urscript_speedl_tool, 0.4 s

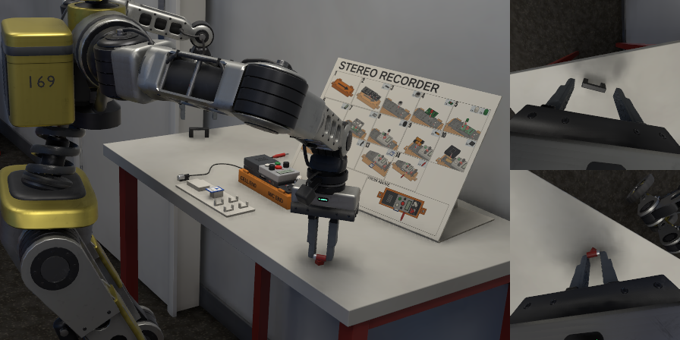R 142 595 1286, 0 100 0, -96 0 28, 21. L -122 556 2015, -1 100 0, 99 1 17, 72. Base. Camera 615, 1 33 94, 100 -4 0

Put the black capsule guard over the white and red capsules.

speedl(in_tool([0.000, 0.000, -0.028, 0.00, 0.00, -0.03]), a=5) # right
rq_move(228) # right
speedl(in_tool([0.000, 0.000, 0.000, 0.00, 0.00, 0.00]), a=5) # left
rq_move(89) # left
set_base([0.000, 0.000, 0.000])
